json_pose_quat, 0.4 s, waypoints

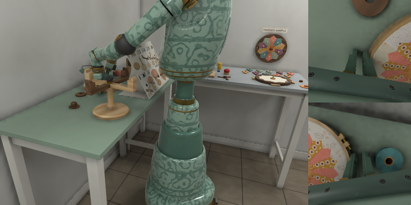R 548 -222 18, 33 8 -94, 24 -97 0, 14. L 480 48 15, 0 0 -100, 24 -97 0, 14. Base. Camera 1 1139 434, 14 -91 -38, -99 -16 2
{"right": {"position": [0.548, -0.222, 0.018], "rotation": [0.021, -0.978, -0.120, -0.171], "gripper": 0.014}, "left": {"position": [0.480, 0.048, 0.015], "rotation": [0.000, -0.993, -0.119, 0.001], "gripper": 0.014}, "base": [0.000, 0.000, 0.000]}

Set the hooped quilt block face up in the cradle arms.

{"right": {"position": [0.546, -0.215, 0.018], "rotation": [0.019, -0.977, -0.122, -0.172]}, "left": {"position": [0.482, 0.041, 0.014], "rotation": [-0.001, -0.992, -0.124, -0.001]}, "base": [0.000, 0.000, 0.001]}
